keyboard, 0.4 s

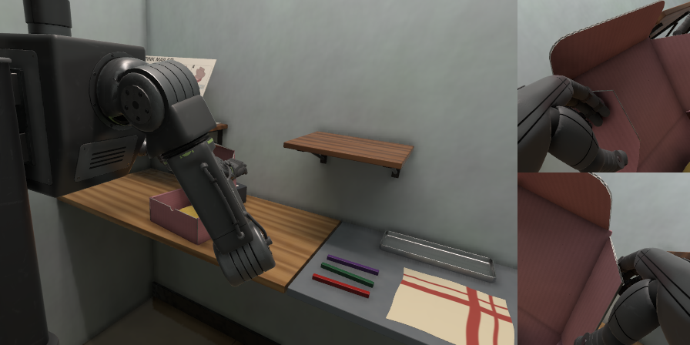R -68 329 991, 0 76 65, 40 -60 69, 65, tips 12 1 104, 17 81 105, 3 78 105, -10 78 102, -23 77 91. L -266 327 1129, 67 74 3, -71 65 -28, 40, tips 13 -14 104, 18 -68 105, 4 -64 106, -10 -65 102, -23 -67 92. Base. Camera 528, 2 29 96, 100 -7 0

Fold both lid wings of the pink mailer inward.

R> a2 f2 s1 x1 index 0 -3 0 L> a1 f1 w3 i3 e8
